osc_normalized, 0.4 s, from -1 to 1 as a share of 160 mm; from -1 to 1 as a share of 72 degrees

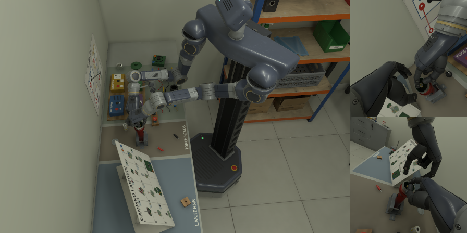R 457 -230 160, 2 27 -96, 75 63 19, 0, tips 33 78 95, 29 109 122, 6 40 64, -10 37 59, -22 37 55. L 501 -175 211, 3 -2 -100, -79 61 -4, 50, tips 15 -14 124, 24 -79 125, 6 -80 126, -10 -40 66, -21 -39 59. Base. Camera 871 578 1379, -38 -45 -81, -77 64 0

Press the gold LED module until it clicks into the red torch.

[-0.004, -0.011, -0.010, 0.000, 0.000, 0.000, 1.00, 0.000, 0.000, 0.000, -0.001, 0.008, -0.004, 0.000, 0.000, 0.000, 0.000, 0.000, 0.000, 0.000, 0.000, 0.000, 0.000, 0.000, 0.000, 0.000, 0.000, 0.000, -0.05, 0.000, 0.000, 0.000, 0.000, 0.000, 0.000, 0.000, 0.000, 0.000, 0.000, 0.000, 0.000, 0.000, 0.000, 0.000, 0.000, 0.000, 0.000]
